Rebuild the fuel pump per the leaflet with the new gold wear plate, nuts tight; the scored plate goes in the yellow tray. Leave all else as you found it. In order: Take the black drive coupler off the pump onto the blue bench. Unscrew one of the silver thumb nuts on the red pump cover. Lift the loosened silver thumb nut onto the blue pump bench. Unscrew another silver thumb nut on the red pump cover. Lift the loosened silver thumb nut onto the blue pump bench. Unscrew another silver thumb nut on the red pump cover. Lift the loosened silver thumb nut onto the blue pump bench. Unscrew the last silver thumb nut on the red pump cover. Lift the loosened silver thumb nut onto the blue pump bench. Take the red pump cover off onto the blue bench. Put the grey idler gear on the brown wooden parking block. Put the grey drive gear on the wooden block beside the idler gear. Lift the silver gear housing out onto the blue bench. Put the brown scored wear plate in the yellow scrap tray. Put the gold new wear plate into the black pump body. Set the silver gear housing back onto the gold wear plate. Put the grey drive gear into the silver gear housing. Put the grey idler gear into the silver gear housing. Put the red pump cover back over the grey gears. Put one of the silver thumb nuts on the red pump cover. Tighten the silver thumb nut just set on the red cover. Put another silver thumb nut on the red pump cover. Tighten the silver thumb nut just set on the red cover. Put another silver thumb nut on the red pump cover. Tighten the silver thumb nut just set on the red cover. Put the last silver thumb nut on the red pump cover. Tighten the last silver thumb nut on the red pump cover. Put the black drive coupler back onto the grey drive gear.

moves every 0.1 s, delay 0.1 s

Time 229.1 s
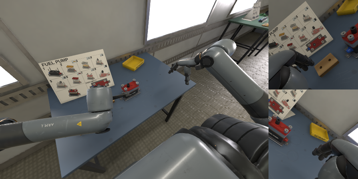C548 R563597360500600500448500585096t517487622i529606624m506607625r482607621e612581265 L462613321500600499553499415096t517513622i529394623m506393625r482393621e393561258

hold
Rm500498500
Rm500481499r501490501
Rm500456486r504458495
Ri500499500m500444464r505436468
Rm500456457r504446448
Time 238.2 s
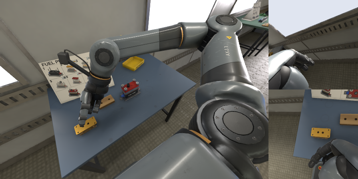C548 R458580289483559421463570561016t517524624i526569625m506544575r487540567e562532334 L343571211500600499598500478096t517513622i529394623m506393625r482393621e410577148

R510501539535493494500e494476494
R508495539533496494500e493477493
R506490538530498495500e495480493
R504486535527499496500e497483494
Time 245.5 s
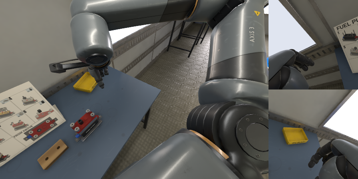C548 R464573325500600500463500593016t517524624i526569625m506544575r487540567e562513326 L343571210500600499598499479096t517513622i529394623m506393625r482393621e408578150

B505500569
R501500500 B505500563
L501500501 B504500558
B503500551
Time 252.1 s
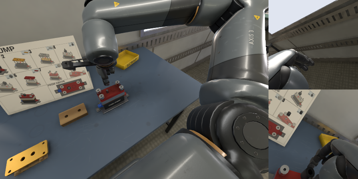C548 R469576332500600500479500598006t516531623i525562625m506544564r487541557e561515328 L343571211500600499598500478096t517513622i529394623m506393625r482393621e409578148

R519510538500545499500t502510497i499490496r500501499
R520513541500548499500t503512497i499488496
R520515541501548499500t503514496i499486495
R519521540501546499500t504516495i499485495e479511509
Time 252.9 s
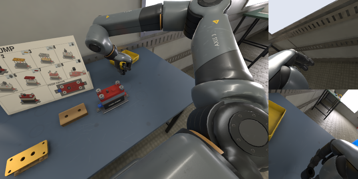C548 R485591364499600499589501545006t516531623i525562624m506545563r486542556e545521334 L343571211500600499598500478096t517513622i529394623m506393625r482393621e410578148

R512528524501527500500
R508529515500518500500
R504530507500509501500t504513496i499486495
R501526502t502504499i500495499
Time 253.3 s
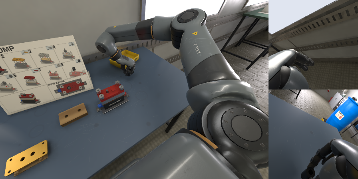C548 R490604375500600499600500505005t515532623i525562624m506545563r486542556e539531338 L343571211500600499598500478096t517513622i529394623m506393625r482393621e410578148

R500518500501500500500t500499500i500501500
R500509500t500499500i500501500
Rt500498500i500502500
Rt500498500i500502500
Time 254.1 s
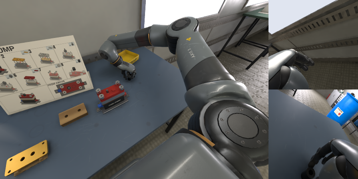C548 R490613376500600500600500502015t515525623i525568625m506544566r487541559e538535339 L343571211500600499598500478096t517513622i529394623m506393625r482393621e410578148

R500492500m500500506r500499505
R500483500m500499505r500499505
R498473497500503500500m500499504e500486497
R495466493500508500500e495478494
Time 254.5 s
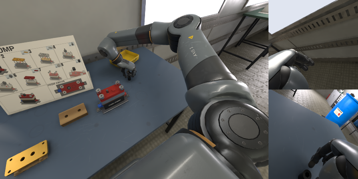C548 R490607375500600500600500502016t516524623i526569625m506544573r487540566e539533338 L343571211500600499598500478096t517513622i529394623m506393625r482393621e410578148

R491466487500518500500e487476493
R486470480500528500500e483480493
R481470475499536500500t501500500e483486494
R479470471499540500500e486490495
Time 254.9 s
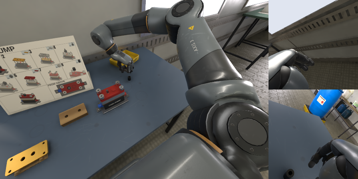C548 R485594369500600501595500470016t516524623i526569625m506544575r487540567e535524336 L343571211500600499598500478096t517513622i529394623m506393625r482393621e410578148

R478474469500543500500e494494497
R477479468500545500500e502498499
R476487467499548500500e509501501
R476496466499548501500e516501502
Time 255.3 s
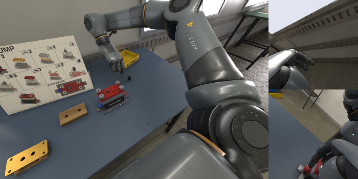C548 R475583355500600501558501419016t517524623i526569625m506544575r487540567e532521334 L343571211500600499598500478096t517513622i529394623m506393625r482393621e410578148

R475501465499549501500e523502502
R475502465499549501500
R476502466499547501500
R478502468499544501500
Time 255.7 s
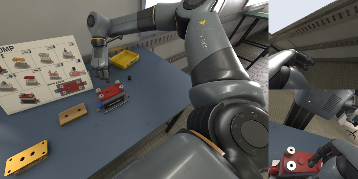C548 R465583340501600501490501401016t517524623i526569625m506544575r487540567e540520334 L343571211500600499598500478096t517513622i529394623m506393625r482393621e409578148

R481502473499538501500
R484501478499530501500
R489501485500521501500
R493501491500514501500
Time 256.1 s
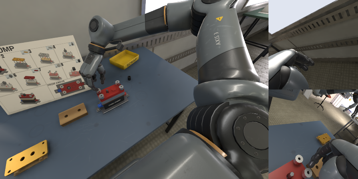C548 R457583330501600500442501418016t517524623i526569625m506544575r487540567e549518332 L343571211500600499598500478096t517513622i529394623m506393625r482393621e409578148

R497501495500507501500
hold
R500501500500501501500
hold
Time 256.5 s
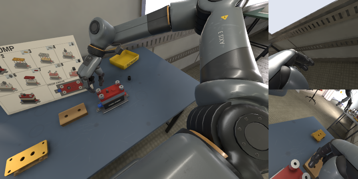C548 R456583328501600500435501424016t517524623i526569625m506544575r487540567e551517331 L343571211500600499598500478096t517513622i529394623m506393625r482393621e409578148

R500500500
R500500500
R500503501
R499507501
R500510501
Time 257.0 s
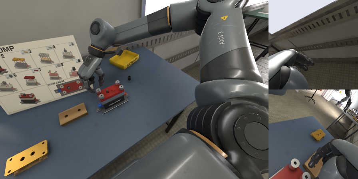C548 R455584328500600500435500424016t517524623i526569625m506544575r487540567e552517332 L343571211500600499598500478096t517513622i529394623m506393625r482393621e409578148

R500511501500499500500t500502500i500498500
R500508500t500504500i500496500
R500505500500500500500
Rt500503500i500496500
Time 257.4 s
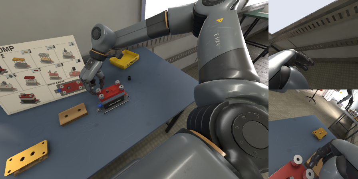C548 R455588328500600500435500424012t517526623i525567625m506544575r487540567e551519332 L343571211500600499598500478096t517513622i529394623m506393625r482393621e409578148

Rt500503500i500496500
Ri500496500
R500500500500497500500t500500501i500501500
R500500499500481500500t500507498i499492497m500500499r500500499e484501503
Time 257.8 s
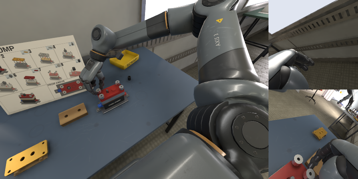C548 R455589328500600500436500424009t517528623i525564625m506544575r487540567e551519333 L343571211500600499598500478096t517513622i529394623m506393625r482393621e409578148

R500500499500464500500t502517495i499483494m500500497r500500497
R499500499500451500500t502524491i498476490
R499500498500444500500m500500497r500500497
R500499498500441500500t503523492i498477490m500500497r500500497e450504497
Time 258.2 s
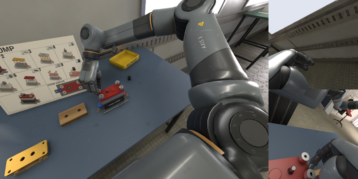C548 R456589328500600500487500401005t516531623i525561624m506544572r487540564e540521335 L343571211500600499598500478096t517513622i529394623m506393625r482393621e409578148

R500499498501440500500m500500497r500500497
R500499498501441499500t505523492m500500497r500500497
R501499498501441499500m500500497r500500497
R501499498501440500500e474487486
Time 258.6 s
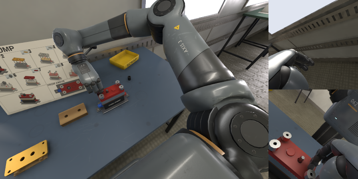C548 R456589327500600500569500427005t515531623i525561624m506544569r487540560e521523332 L343571211500600499598500478096t517513622i529394623m506393625r482393621e409578148

R501499498501440500500t506523491m500500497r500501498e481475481
R502499499501440499500e487466477
R502499499501440499500e497468481
R503499500500440500500m500501498r500501499
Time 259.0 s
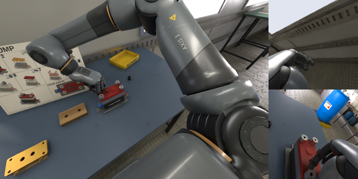C548 R457589327500600500600500507005t516531623i525561624m506544565r487541558e513514325 L343571211500600499598500478096t517513622i529394623m506393625r482393621e410578148

R503499501500440500500e520479494
R503499502500441500500
R502499502500440500500t505524491r500501499
R502499502500440501500
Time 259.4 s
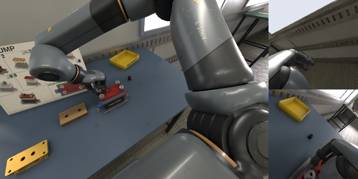C548 R457589328500600499558501582006t516530623i525560624m506545564r487542557e520505322 L343571211500600499598499478096t517513622i529394623m506393625r482393621e410578148

R502500502500441501500
R501500502500440501500
R501500502500441501500
R500499502500444501500
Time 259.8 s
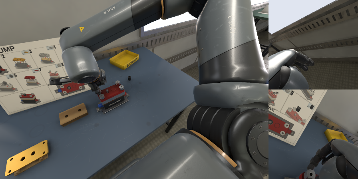C548 R457589328500600499473501596006t516530623i525560624m506545564r486543557e540504325 L343571211500600499598499478096t517513622i529394623m506393625r482393621e410578148

R500500502500447501500e549519501
R500500501500452501500
R500500501500456501500
R500499502499466501500t503513496i499487495
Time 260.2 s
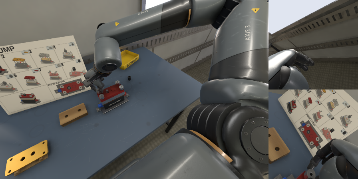C548 R457589328501600500415501552006t516531623i525561624m506545564r486543557e560512327 L343571211500600499598499478096t517513622i529394623m506393625r482393621e410578148

R500499502499482501500t501501500i500499500
Rt500499500i500501500
R501500501500499501500t499498500i500501500
Ri500501500
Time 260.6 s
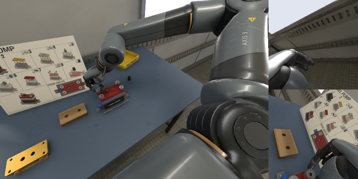C548 R456588329501600500405501530009t517528623i525563625m506545564r486543557e565517328 L343571211500600499598500478096t517513622i529394623m506393625r482393621e410578148

Rt500498500i500502500
Rt500497500i500503500
Rt500497500i500503499
Rm500500501
R500497499500508500500t500498500i500501500m500499505r500499505
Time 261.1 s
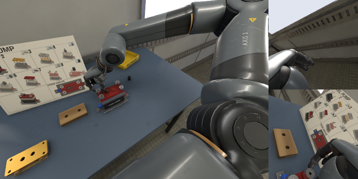C548 R457589329500600500405500530013t516526623i525566624m506545564r486543557e565518328 L343571211500600499598500478096t517513622i529394623m506393625r482393621e410578148

R501493499500524500500i500501501m500500506
R501490499500537500500t501499501i500501501m500500506r500499505e482475493
R501492499500545500500i500501501m500500506r500499505e471472493
R501495500501549499500i500501500m500499505r500499505
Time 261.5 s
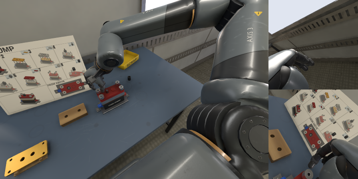C548 R457586328500600499418501558015t516524623i525568625m506544569r487542561e562512326 L343571211500600499598500478096t517513622i529394623m506393625r482393621e409578148

R501498500501553499500r500499504
R501499499501558499500m500500502e442481494
R501500498501560499500
R500499498501559499500
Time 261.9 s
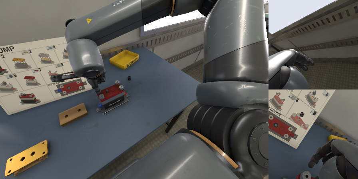C548 R457585328499600499483501599016t517524624i525568625m506543574r487540566e542503324 L343571211500600499598500478096t517513622i529394623m506393625r482393621e409578148

R500500498500560499500e448502493
R500501498500560499500
R499500498500560499500
R499501498500559499500
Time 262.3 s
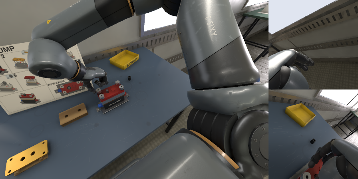C548 R457585328499600500566501575016t517524624i525568625m506544575r487540566e521503322 L343571211500600499598500478096t517513622i529394623m506393625r482393621e410578148

R498501499499559500500e481518505
R498501499499559500500
R498500500500559500500
R499500500500559500500e507515512
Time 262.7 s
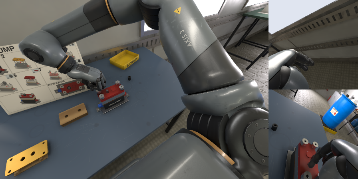C548 R456585327499600500600501497016t517524624i525568625m506544575r487540566e513511324 L343571211500600499598500478096t517513622i529394623m506393625r482393621e410578148

R499500501499559500500
R499500502499559501500
R499500502500559501500e533501511
R499501502500560501500
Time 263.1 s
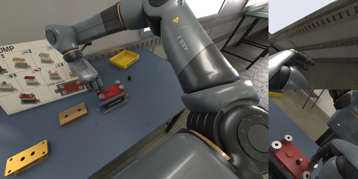C548 R456585327500600501561500420016t517524624i525568625m506544575r487540566e519516329 L343571211500600499598499478096t517513622i529394623m506393625r482393621e410578148

R499501501499560501500
R500502502499559501500e550492501
R501506502500554501500
R501509501500547501500t500503500i500499500
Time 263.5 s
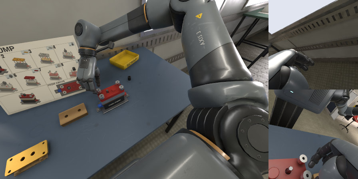C548 R455586328502600500476501403016t517524624i525568625m506544575r487540566e537514331 L343571211500600499598499478096t517513622i529394623m506393625r482393621e410578148

R500507501500530502500t500506500i500496500
R500503500500512502500
Rt500505500i500496500
R500501500500500500500t500501500i500496500
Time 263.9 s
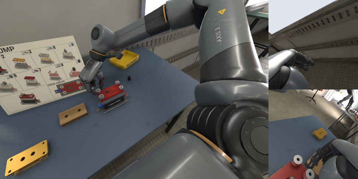C548 R455588328500600500435500424010t517528624i525566625m506544575r487540566e548513330 L343571211500600499598500478096t517513622i529394623m506393625r482393621e409578148

Rt500505499i500497499
R500500500500498500500t501514496i499489496m500500497r500500498
R500500499500485500500t502523492i498481492r500500497
R500500499500467500500t503525490i498478490m500500497
